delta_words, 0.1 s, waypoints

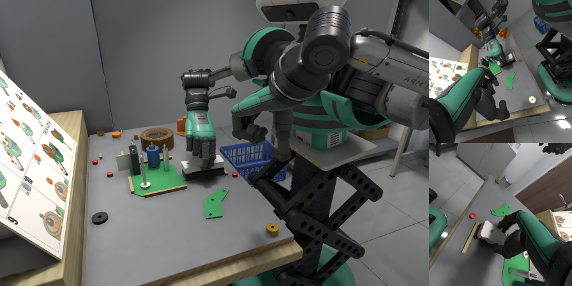R -31 376 668, -9 100 -3, 25 -1 -97, 30, tips 15 24 124, 24 69 125, 6 69 126, -10 43 56, -22 42 51. L 84 228 433, -1 100 0, 52 0 -85, 24, tips 16 -20 106, 16 -74 108, 6 -43 74, -10 -40 66, -22 -39 60. Base. Camera 440, 0 43 90, 100 1 0

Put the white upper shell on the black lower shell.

R down 6 tipaway 0 close 14t502521494i499489497m500490496r500499500l500500500 L left 1 up 1 away 1 tipaway 0 open 1t500500500i500500500m500500499r500500500l500500499 B500500500
